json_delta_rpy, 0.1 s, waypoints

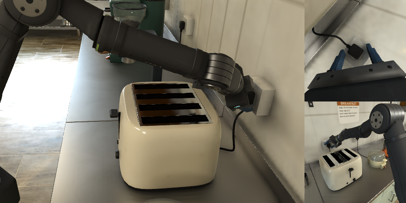R 531 586 1081, 12 82 -56, -53 53 66, 67. Camera 739 -183 1455, -50 72 -48, 80 59 5

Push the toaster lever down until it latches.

{"arm": {"position": {"x": -6.2, "y": -17.3, "z": 14.4}, "rotation": {"roll": 0.1, "pitch": 0.1, "yaw": -0.2}}}
